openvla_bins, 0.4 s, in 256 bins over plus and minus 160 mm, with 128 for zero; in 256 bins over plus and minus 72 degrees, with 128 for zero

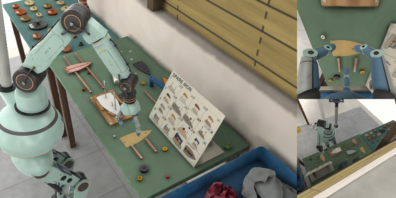R -85 122 1705, 1 77 64, 100 -2 1, 77, tips 0 -40 147, 26 15 147, -60 35 147. Base. Camera 1246, 0 -78 -63

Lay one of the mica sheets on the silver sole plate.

128 137 135 128 128 129 138 128 128 128 128 128 128 128 128 128 128 128 128
